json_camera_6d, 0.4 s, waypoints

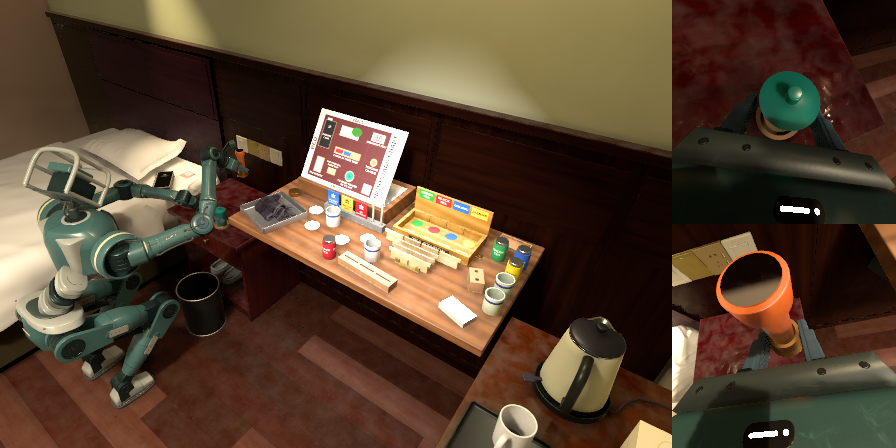R -428 -251 1954, 46 17 87, 80 35 -49, 38. L -581 -38 2150, 66 42 63, 38 53 -76, 72. Base. Camera 1239, 0 -82 -57
{"right": {"position": [-0.428, -0.251, 1.954], "rotation": [0.386, -0.922, -0.021, 0.798, 0.345, -0.495], "gripper": 0.038}, "left": {"position": [-0.581, -0.038, 2.150], "rotation": [0.648, -0.738, -0.191, 0.383, 0.531, -0.756], "gripper": 0.072}, "base": [0.000, 0.000, 0.000]}

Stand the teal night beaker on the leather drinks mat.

{"right": {"position": [-0.426, -0.244, 1.962], "rotation": [0.385, -0.922, -0.023, 0.798, 0.346, -0.495], "gripper": 0.001}, "left": {"position": [-0.585, -0.047, 2.141], "rotation": [0.648, -0.738, -0.190, 0.383, 0.531, -0.756], "gripper": 0.072}, "base": [0.000, 0.000, 0.000]}
